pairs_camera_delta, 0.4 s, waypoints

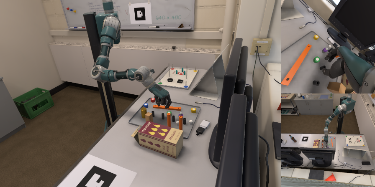R 129 67 1065, 11 86 49, 90 13 -42, 30, tips 15 24 124, 24 69 125, 6 69 125, -10 40 66, -21 39 60. Base. Camera 1420, -10 -87 -49

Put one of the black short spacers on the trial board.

position x=-1 y=+36 z=+1 rotation rx=-0.5 ry=+1.8 rz=+1.0 grip=+1 thumb thumb_x=+0 thumb_y=+0 thumb_z=+0 index index_x=+0 index_y=+1 index_z=+0 middle middle_x=+0 middle_y=+0 middle_z=+0 ring ring_x=+0 ring_y=+0 ring_z=-1 little little_x=-1 little_y=+0 little_z=+0 | base forward=+0 left=+0 turn_left=+0.0
